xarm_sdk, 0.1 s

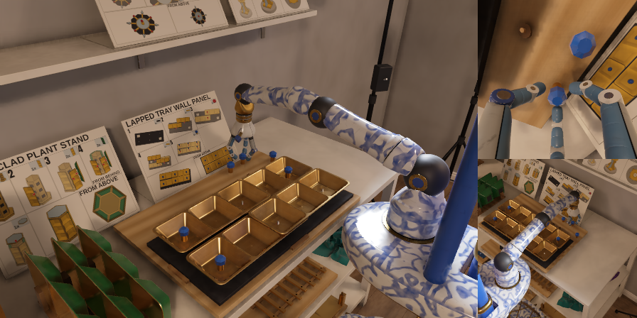R 717 3 61, 1 1 -100, 100 0 1, 41, tips 0 -28 146, 25 14 146, -25 14 147. Base. Camera -181 977 810, 59 -63 -50, -72 -69 1
arm.set_servo_cartesian([717.0, 3.2, 61.2, 179.3, -0.4, 90.2])
arm.set_gripper_position(243)
arm.move_thumb(0.0, -28.3, 146.3)
arm.move_index(24.8, 14.0, 146.2)
arm.move_middle(-24.5, 14.0, 146.7)
base.move(0.0, 0.0, 0.0)

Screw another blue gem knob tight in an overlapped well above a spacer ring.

arm.set_servo_cartesian([718.0, 3.5, 59.4, 179.1, -0.4, 90.2])
arm.set_gripper_position(246)
arm.move_thumb(0.0, -28.0, 146.3)
arm.move_index(25.3, 13.6, 146.2)
arm.move_middle(-24.5, 14.4, 146.8)
base.move(0.0, 0.1, 0.0)
